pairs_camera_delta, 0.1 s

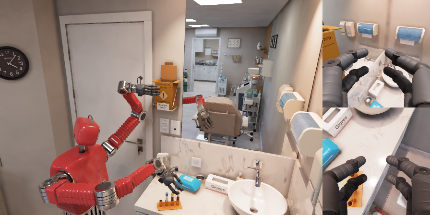R 110 487 1289, 65 67 36, 11 39 -92, 34, tips 18 -25 147, 18 25 147, -18 25 146, -18 -25 147. L -23 -116 1446, 99 8 7, 5 29 -96, 27, tips 19 22 147, 18 -22 147, -18 -21 147, -18 22 146. Camera 1099, 1 -96 -29

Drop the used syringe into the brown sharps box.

done
